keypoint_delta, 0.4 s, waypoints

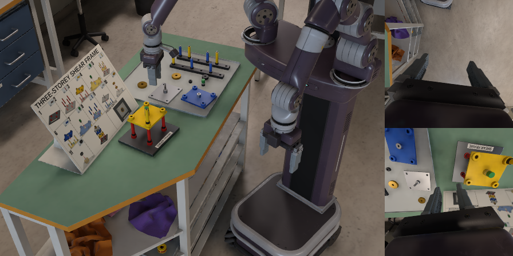R -161 1063 1541, 0 100 -2, -26 -2 -96, 38. L 228 996 1031, 0 100 0, 71 0 -70, 94. Base. Camera 2031, -1 65 76, 100 2 0

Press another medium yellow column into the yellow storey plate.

R519529643500500504500502504 L500500500499500501499500501 B500500500
